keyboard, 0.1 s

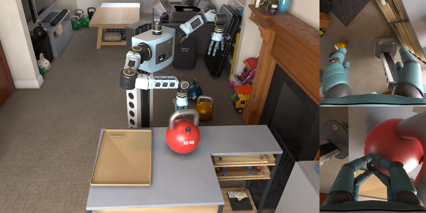R 143 956 1340, 0 100 0, 27 0 -96, 0, tips 19 -7 130, 19 5 131, -19 6 131, -19 -5 131. L 407 733 1799, 0 100 0, -60 0 -80, 112, tips 19 66 131, 19 -66 131, -19 -66 131, -19 66 131. Base. Camera 1158, 1 56 83, 100 -2 0

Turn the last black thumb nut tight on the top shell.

R> e11
